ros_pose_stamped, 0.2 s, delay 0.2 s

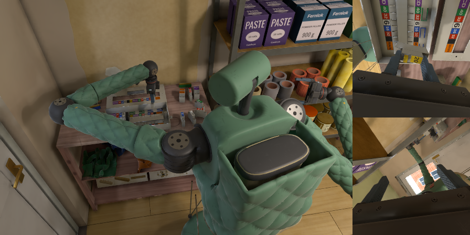R 282 -517 274, 50 86 5, -31 23 -92, 110. L 668 162 153, 1 0 -100, 90 -43 1, 44. Base. Camera -461 454 1139, 66 -26 -71, -38 -92 -2
right_pose: {position: {x: 0.2816, y: -0.5168, z: 0.2737}, orientation: {x: -0.618, y: 0.305, z: -0.049, w: 0.724}}
right_gripper: {position: 0.1100}
left_pose: {position: {x: 0.6684, y: 0.1615, z: 0.1530}, orientation: {x: 0.845, y: 0.535, z: 0.001, w: 0.004}}
left_gripper: {position: 0.0437}
base: {forward: 0.0000, left: 0.0000, turn_left: 0.000}

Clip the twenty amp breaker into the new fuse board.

right_pose: {position: {x: 0.2816, y: -0.5164, z: 0.2722}, orientation: {x: -0.618, y: 0.305, z: -0.049, w: 0.723}}
left_pose: {position: {x: 0.6712, y: 0.2785, z: 0.1513}, orientation: {x: 0.800, y: 0.599, z: 0.001, w: 0.002}}
left_gripper: {position: 0.0317}
base: {forward: 0.0000, left: 0.0000, turn_left: 0.001}
